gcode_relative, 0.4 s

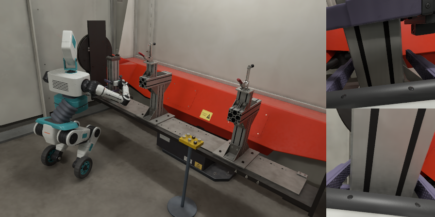R 600 -44 221, 36 93 -1, 93 -36 0, 128. L 591 -91 128, 96 -29 0, -29 -96 0, 128. Base. Camera -1536 -1504 1043, 85 33 -41, 39 -92 7

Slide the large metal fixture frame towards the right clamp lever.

T1 G91 G1 X-15.8 Y2.9 Z0.9 A0.5 B-0.2 C8.3 S128.0
T2 G91 G1 X11.2 Y-15.1 Z0.9 A0.1 B-1.2 C-24.1 S128.0
M100 (base) -0.3 0.4 0.1
